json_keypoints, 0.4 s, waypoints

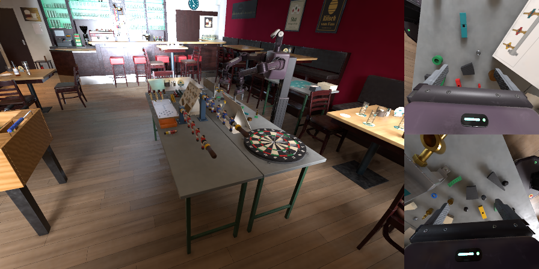R 583 -210 145, 0 0 -100, -99 16 0, 110. L 440 212 145, 0 0 -100, 73 68 0, 110. Base. Camera 755 2265 852, 3 -87 -50, -100 -5 2
{"right": {"points": [582.8, -210.0, 265.1, 647.0, -220.3, 145.1, 518.6, -199.9, 145.1]}, "left": {"points": [439.8, 212.2, 264.8, 487.3, 256.4, 144.7, 392.3, 167.8, 144.8]}, "base": [0.0, 0.0, 0.000]}

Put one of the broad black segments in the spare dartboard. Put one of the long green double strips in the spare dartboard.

{"right": {"points": [583.6, -209.3, 243.9, 647.5, -220.0, 123.8, 519.2, -199.5, 123.9]}, "left": {"points": [439.3, 212.5, 243.3, 487.2, 256.7, 123.4, 392.0, 168.2, 123.2]}, "base": [0.0, -0.1, 0.000]}
